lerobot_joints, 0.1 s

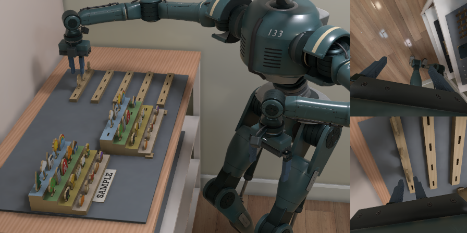R joints 70 72 -68 51 83 -89 116, 429 -649 98, 0 0 -100, -66 75 0, 26. L joints 80 69 -80 124 -93 92 -126, 369 282 130, 0 0 -100, 0 -100 0, 110. Torso joints 370. Base. Camera 1393 1149 1129, -53 -66 -53, -77 64 -2
{"right_j1.pos": 70.2, "right_j2.pos": 71.9, "right_j3.pos": -67.7, "right_j4.pos": 50.9, "right_j5.pos": 83.1, "right_j6.pos": -89.1, "right_j7.pos": 116.3, "right_grip.pos": 23, "left_j1.pos": 79.9, "left_j2.pos": 69.5, "left_j3.pos": -80.0, "left_j4.pos": 123.7, "left_j5.pos": -92.6, "left_j6.pos": 92.4, "left_j7.pos": -126.2, "left_grip.pos": 100, "t1.pos": 370.4, "forward.pos": 0.0, "left.pos": 0.0, "turn_left.pos": 0.0}

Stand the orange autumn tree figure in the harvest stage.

{"right_j1.pos": 69.4, "right_j2.pos": 71.9, "right_j3.pos": -67.7, "right_j4.pos": 50.9, "right_j5.pos": 83.4, "right_j6.pos": -88.3, "right_j7.pos": 116.3, "right_grip.pos": 23, "left_j1.pos": 79.9, "left_j2.pos": 69.5, "left_j3.pos": -80.0, "left_j4.pos": 123.7, "left_j5.pos": -92.6, "left_j6.pos": 92.4, "left_j7.pos": -126.1, "left_grip.pos": 100, "t1.pos": 370.3, "forward.pos": 0.0, "left.pos": 0.0, "turn_left.pos": 0.0}
